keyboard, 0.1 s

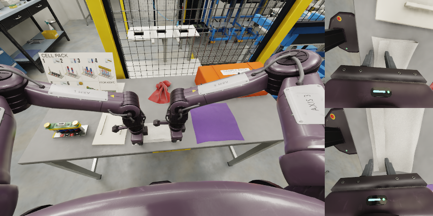R 60 605 265, 0 100 0, -8 0 100, 34. L -113 605 250, 0 100 -1, -7 1 100, 34. Base. Head -6 53. Camera 623, 0 80 60, 100 0 0

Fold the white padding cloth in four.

R> d1 s2 L> d1 s3
